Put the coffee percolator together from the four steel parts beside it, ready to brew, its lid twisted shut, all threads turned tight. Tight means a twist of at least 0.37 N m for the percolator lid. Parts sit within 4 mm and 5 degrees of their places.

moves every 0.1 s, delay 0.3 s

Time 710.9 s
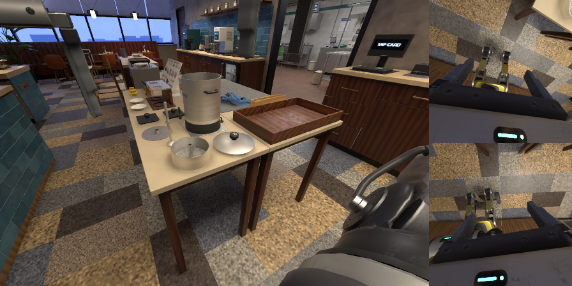C533 R522505319500600500578500562110e581477289 L452519286500600500578500562110e417478225

hold
R500498500 L500498500
R500493500e500493500 L500494500e500493500
R500487500e500486500 L500487500e500486500
R500482500e500481500 L500481500e500481500
R500477500e499479500 L500477500e501479500
R500473500e498477500 L500474500e501478500
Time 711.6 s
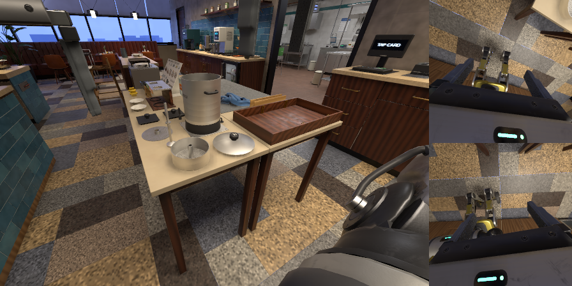C533 R522505319500600500578500562110e581478288 L452519286500600500578500562110e417479225

R500476500e499478500 L500476500e500479500
R500480500e500479500 L500479500e500479500
R500481500e500480500 L500481500e500480500
R500480500e500480500 L500480500e500480500
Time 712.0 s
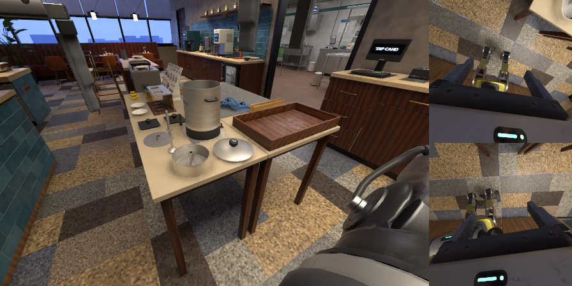C533 R522503319500600500578500562110e581478288 L452517286500600500578500562110e417479225

R500479500e500480500 L500480500e500480500
R500480500e500480500 L500480500e500480500
R500481500e500480500 L500480500e500480500
R500480500e500480500 L500480500e500480500
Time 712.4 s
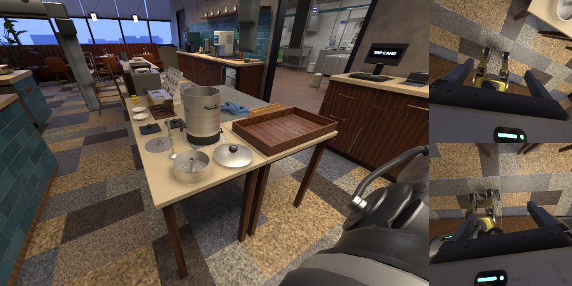C533 R522503319500600500578500562110e581477288 L452517286500600500578500562110e417478225

R500480500e500480500 L500480500e500480500
R500481500e500480500 L500481500e500480500
R500481500e501480500 L500481500e500480500
R500483500e502481500 L500484500e499480500
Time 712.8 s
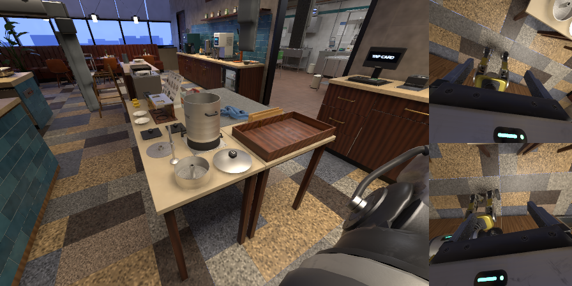C533 R522503319500600500578500562110e581478288 L452517286500600500578500562110e417479225

R500489500e503485501 L500489500e498484500
hold
hold
hold
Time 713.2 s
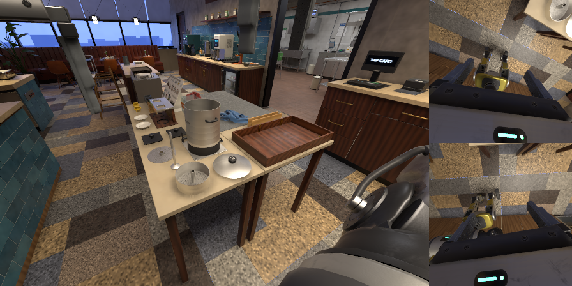C533 R522505319500600500578500562110e581478288 L452519286500600500578500562110e417479225

hold
hold
B501500499
B508500490
B521500474
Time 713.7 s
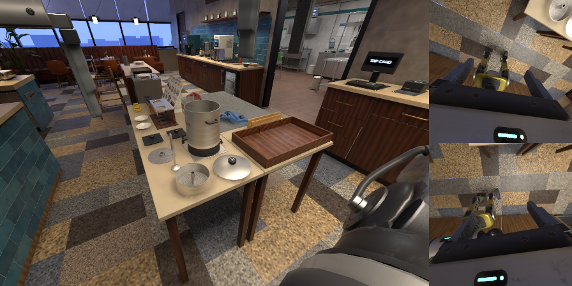C533 R522505319500600500578500562110e581478289 L452519286500600500578500562110e417478225

R500500502 B535499457
L499501504 B545498445
B550497439
B549497439
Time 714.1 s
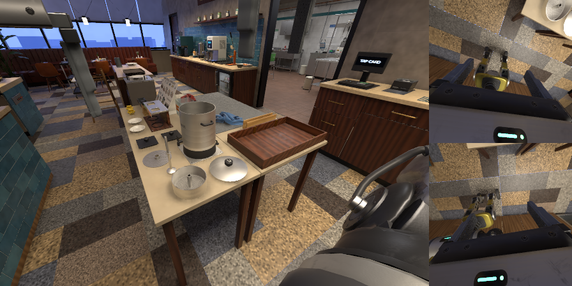C532 R522505319500600500578500562110e581478289 L452519286500600501578500562110e417478223

B544497445
B534498457
B521499473
B508500492
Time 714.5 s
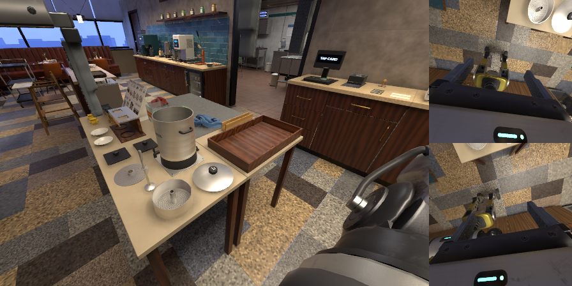C533 R522505319500600500578500562110e582478288 L453519286500600500578500562110e418478221

R501499497 B504500509
L500499497 B508500524
R497500501 B516501538
B523501550
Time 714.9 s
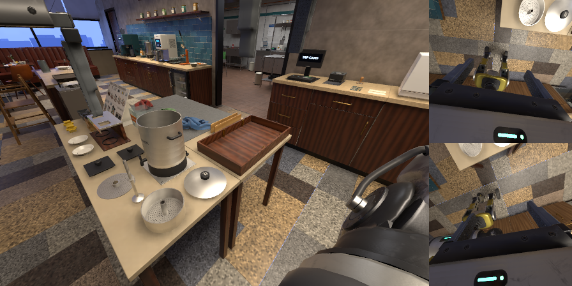C533 R522505319500600500578500562110e581478289 L453519286500600500578500562110e416478226

L497501501 B528502560
R499500500 B530502567
B532502571
B533502572
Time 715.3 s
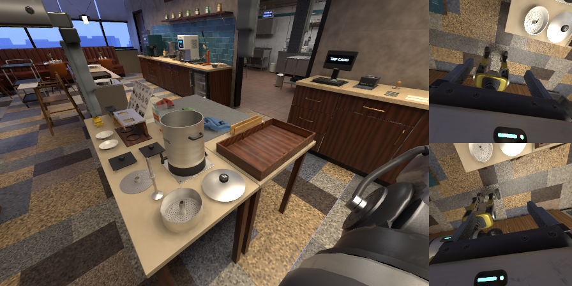C533 R521505319500600500578500562110e584477286 L452519286500600500578500562110e418478226

B532502571
B529502567
B526502559
B522501549
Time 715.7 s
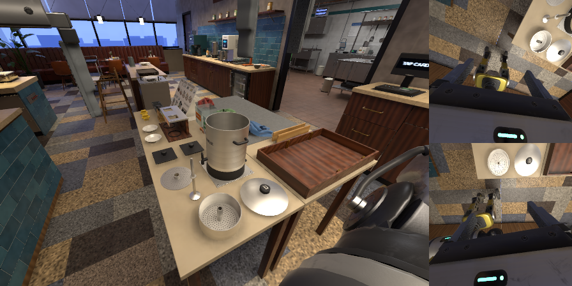C533 R521505319500600500578500562110e584477285 L452519286500600500578500562110e418478226

B516500537
B510500523
L502499499 B504500509
R502499499
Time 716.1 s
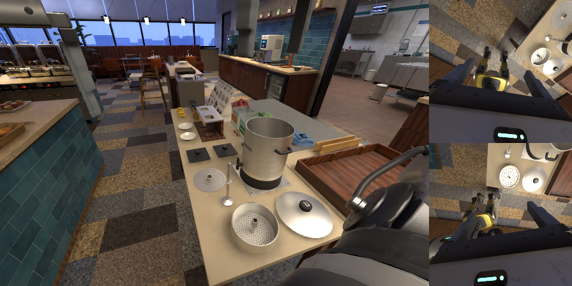C533 R521505319500600500578500562110e583477287 L452519286500600500578500562110e417478225

R502500499
hold
hold
hold
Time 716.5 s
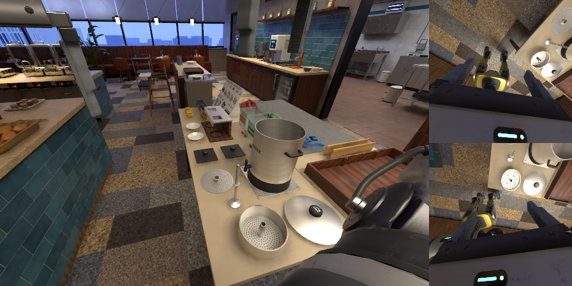C533 R522505319500600500578500562110e581477289 L452519286500600500578500562110e416478225

hold
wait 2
R501501502500501500500
R504502504501502501500
R508503507502504501500
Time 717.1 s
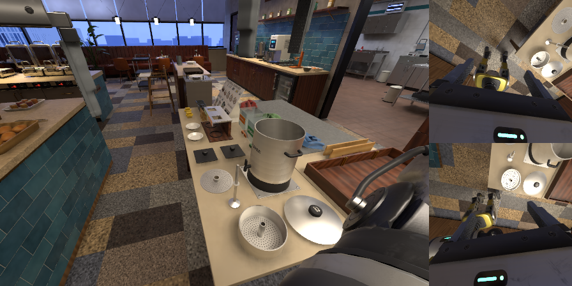C533 R522505319500600500578500562110e581478289 L452519286500600500578500562110e417478225

R511504511502506501500e508504496
R514506514503507502500e509505494
R517507515503508502500e512507494
R520509518503509503500e514510495
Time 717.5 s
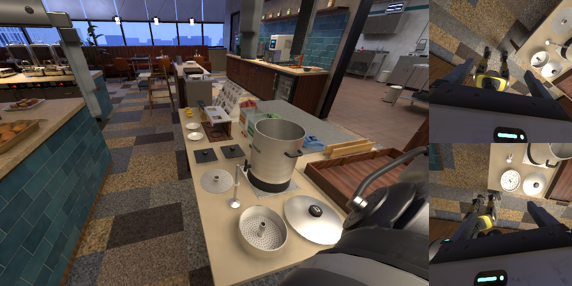C533 R523506320499600501580500560110e583479289 L452519286500600500578500562110e417478225

R522512520504510503500e516512495
R525515521504511503500e517514495
R527518521504511503500e518516495
R528521522504511503500e518518495
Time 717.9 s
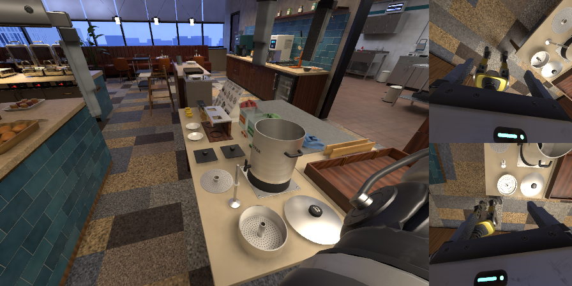C533 R532510328495600506588501548110e590483286 L452519286500600500578500562110e417478225

R529524522503511503500e518520496
R529527522503511503500e518522497
R527532521503510502500
R524535520503509502500
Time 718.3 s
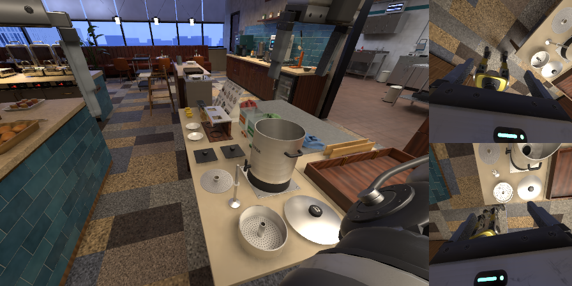C533 R544518338492599513595504532110e598491284 L452519286500600500578500562110e417478225

R521538518502507502500e514527501
R517540517502506502500e513529503
R512542516502505501500e511528505
R506543515502503501500e509528507
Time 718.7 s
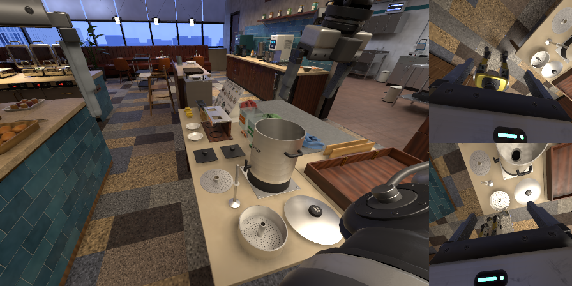C533 R555533347490598518598507519110e605503284 L452519286500600500578500562110e417478225

R500543513502501501500e507528508
R495542512503499500500e505527508
R491540511503498500500e502526511
R486537509503497500500e500526513
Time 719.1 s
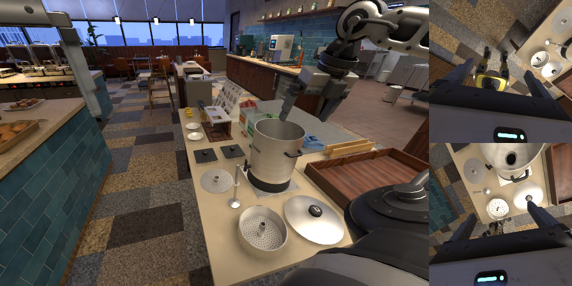C533 R560550353489597521599509513110e609513285 L452519286500600500578500562110e417478225

R481534508504495500500e499522512
R478532506504494500500e497519513
R476528505504493500500e497519513
R474524504505492500500e496516513
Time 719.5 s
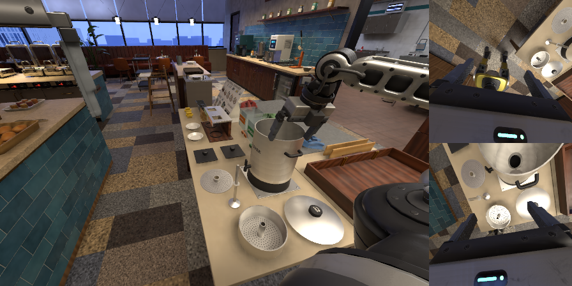C533 R556567358487596525598509516110e610524290 L452519286500600500578500562110e417478225

R473521502505492500500e495513513
R474518501505492500500e494511512 Le501501500
R475515501505492500500e494509512 Le501499500
R476512500505492500500e493506510
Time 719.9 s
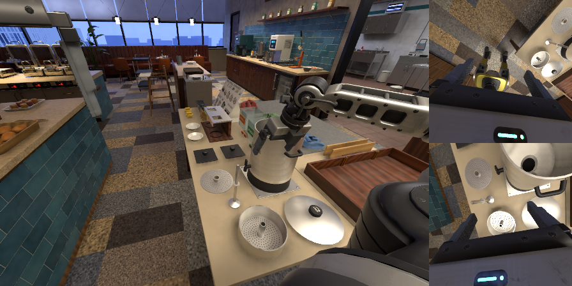C533 R545580360485594530596507527110e608532296 L452519286500600500578500562110e417478225

R478510499505492500500e494506510 Le501500500
R480509499505493500500e494505507
R482506498504494501500e494503507
R485505498503495500500e495502506
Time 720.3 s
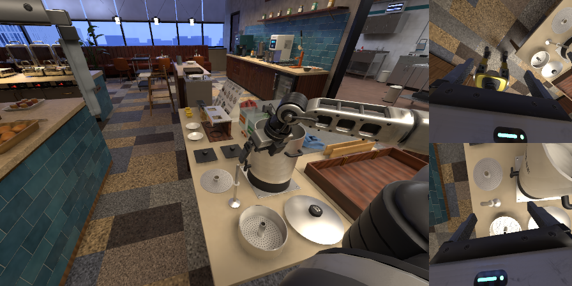C533 R533587361481592535591504541110e604536303 L452518286500600500578500562110e417478225

R488504499503495500500e496502505
R490503499503496500500
R493502498502497500500
hold
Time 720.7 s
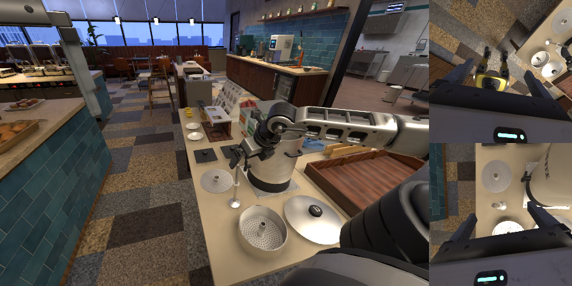C533 R525590360477589539587501549110e602538306 L452519286500600500578500562110e417478225

R499500500
hold
hold
R498507502500500500460
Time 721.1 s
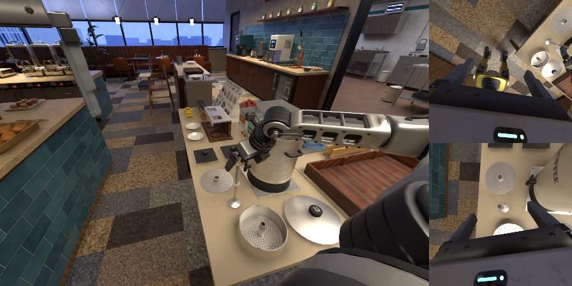C533 R523591360476588540586500552110e602538307 L452519286500600500578500562110e417478225

R496514504500500500460
R495520507500500500460
R494523509500500500460
R494522508500500500467
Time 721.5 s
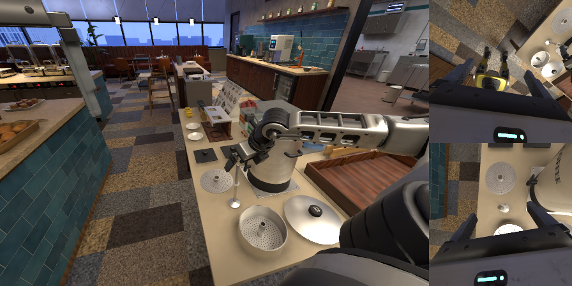C533 R522593360476588540585500552092e601537308 L452519286500600500578500562110e417478225

R495519507500500500494
R497514506
R498510504
R498505502
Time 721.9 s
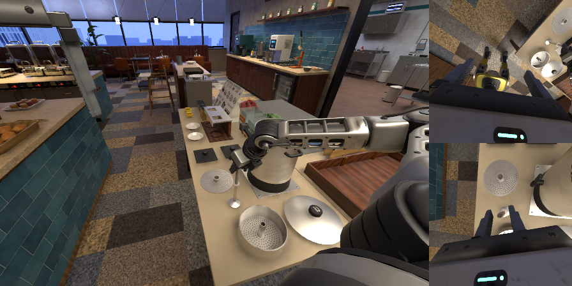C533 R520602364476588540585500552032e597537312 L452519286500600500578500562110e417478225

hold
hold
R500500500500500500468
hold
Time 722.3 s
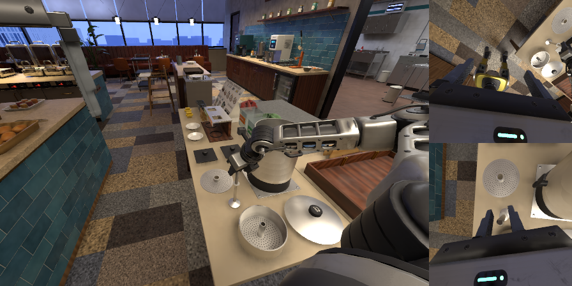C533 R519606365476588540585500552032e595536315 L452519286500600500578500562110e417478225

hold
hold
hold
hold
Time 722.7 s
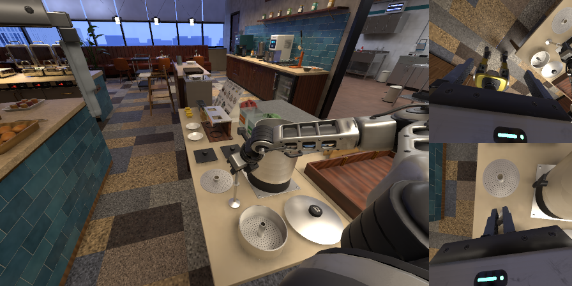C533 R519606365476588540585500552011e595536315 L452519286500600500578500562110e417478225

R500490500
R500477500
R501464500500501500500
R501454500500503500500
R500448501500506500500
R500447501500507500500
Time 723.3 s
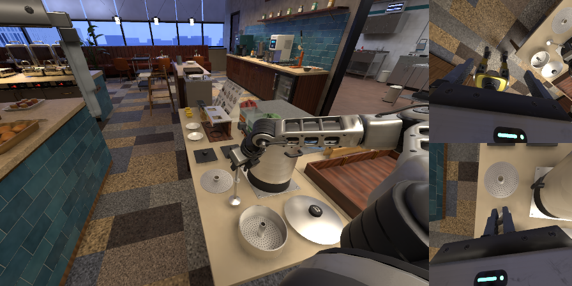C533 R519599365476588540586500552011e596536314 L452519286500600500578500562110e417478225

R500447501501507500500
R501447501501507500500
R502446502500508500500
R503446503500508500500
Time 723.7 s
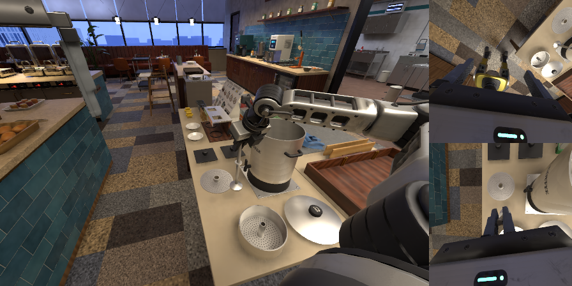C533 R519577365479588542590500544011e597535313 L452519286500600500578500562110e417478225

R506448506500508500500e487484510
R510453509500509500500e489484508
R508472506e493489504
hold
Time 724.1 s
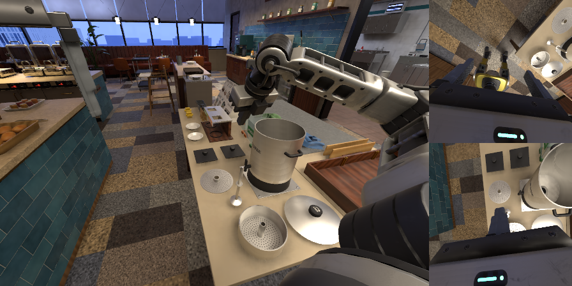C533 R520553366484588544594500534000e593531317 L452519286500600500578500562110e417478225

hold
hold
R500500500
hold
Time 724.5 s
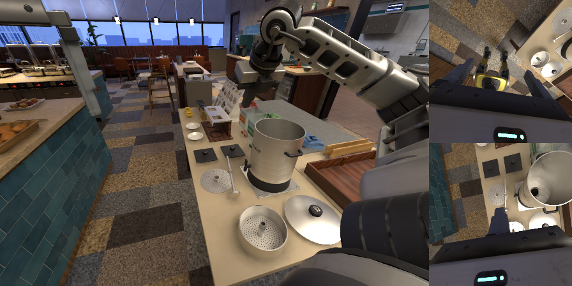C533 R523543368487588545596500528000e590526319 L452519286500600500578500562110e417478225

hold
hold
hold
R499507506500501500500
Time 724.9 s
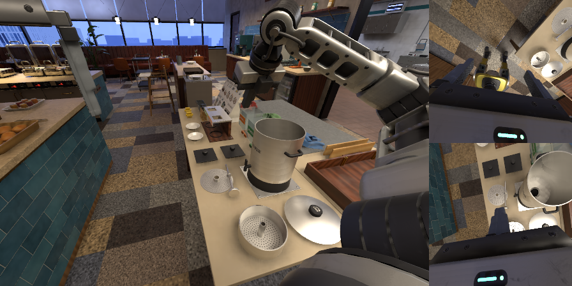C533 R523543368487588545596500528000e590527319 L452519286500600500578500562110e417478225

R498516514500502500510
R496526522500502500508
R494533529501503500500
R494538532501504500505
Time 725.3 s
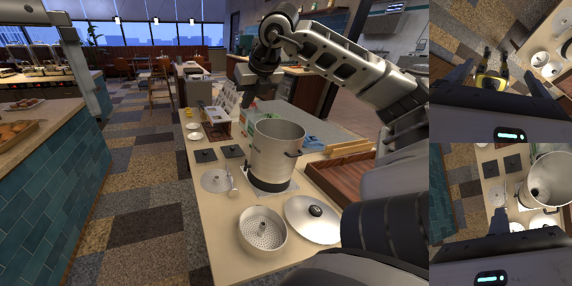C533 R523545370487588545596500527000e590527319 L452519286500600500578500562110e417478225

R494539533501504500510
R494539534501503500500
R493539534501503501504
R493540534501504501500
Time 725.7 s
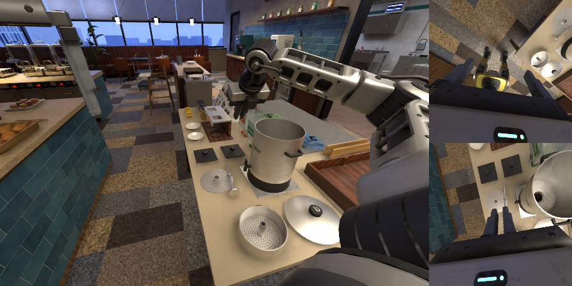C533 R521560383490588546598500522016e587528321 L452519286500600500578500562110e417478225

R494541533501504500504e480501512
R495542531501504500500
R495542529501503501503
R496545526501502501500
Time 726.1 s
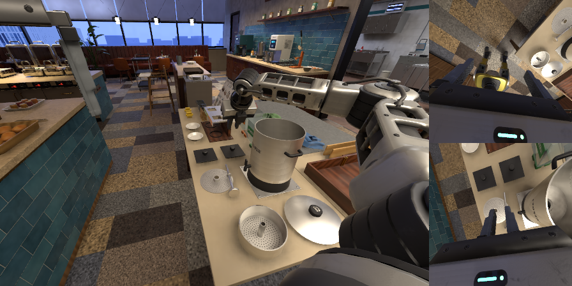C533 R518577398492588547599500516024e580529327 L452519286500600500578500562110e417478225

R497547523501502500500
R498548520501502500500
R499549517501502500503
R500550514
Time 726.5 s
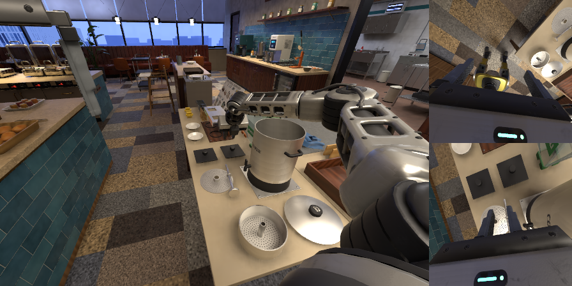C533 R516596410494587548599500512027e570532332 L452519286500600500578500562110e417478225

R500550511501501501500
R501546508
R502540505
R501529502
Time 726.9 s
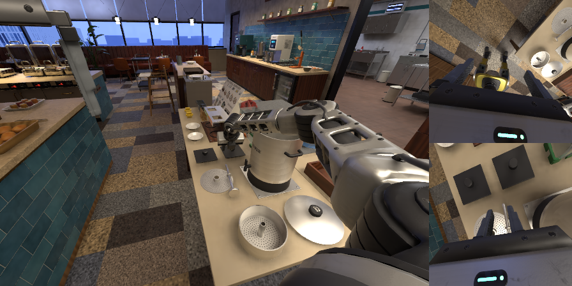C533 R516618417495587549600500510030e559541336 L452519286500600500578500562110e417478225

R501518501
R501509501
R500505501
hold
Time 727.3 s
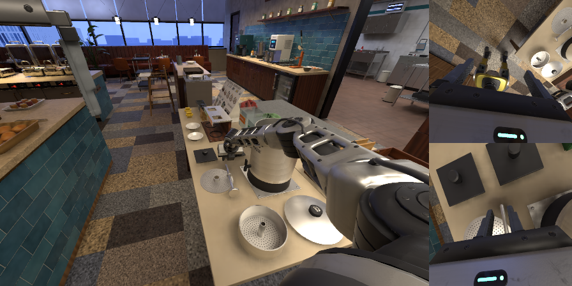C533 R517633419495587550600500509030e551551336 L452519286500600500578500562110e417478225

hold
R500500500
hold
R500501500500500500497
